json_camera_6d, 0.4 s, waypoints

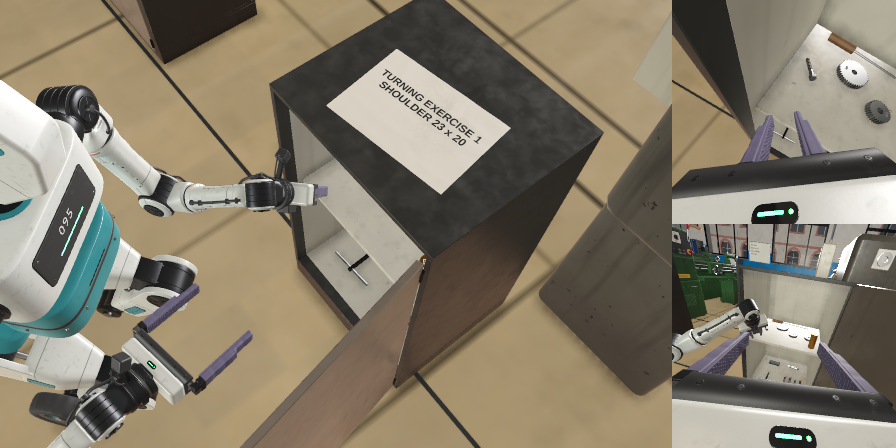R -214 165 1172, 64 -56 52, 75 58 -31, 128. L -52 -82 1558, 40 -8 91, 91 11 -39, 38. Camera 1878, -1 -48 -88
{"right": {"position": [-0.214, 0.165, 1.172], "rotation": [0.123, -0.595, -0.794, 0.755, 0.576, -0.315], "gripper": 0.128}, "left": {"position": [-0.052, -0.082, 1.558], "rotation": [0.069, -0.991, -0.119, 0.915, 0.110, -0.389], "gripper": 0.038}}

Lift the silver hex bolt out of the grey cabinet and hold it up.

{"right": {"position": [-0.214, 0.165, 1.172], "rotation": [0.123, -0.595, -0.794, 0.755, 0.575, -0.314], "gripper": 0.128}, "left": {"position": [0.068, -0.177, 1.595], "rotation": [0.183, -0.973, -0.138, 0.962, 0.206, -0.179], "gripper": 0.038}}
